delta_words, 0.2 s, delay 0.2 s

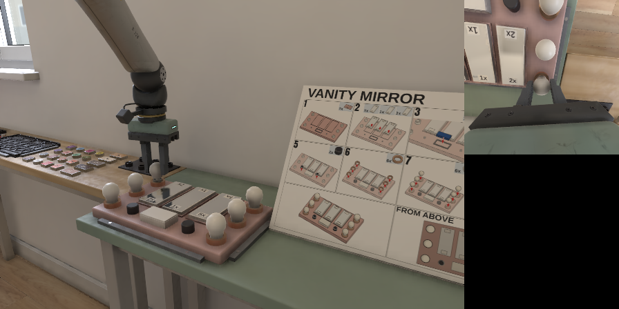R -187 278 779, 0 100 0, -93 0 37, 34. Base. Camera 1061, 0 30 95, 100 1 0

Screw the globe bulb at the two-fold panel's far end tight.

R right 0 cw 11 close 6 B500500500
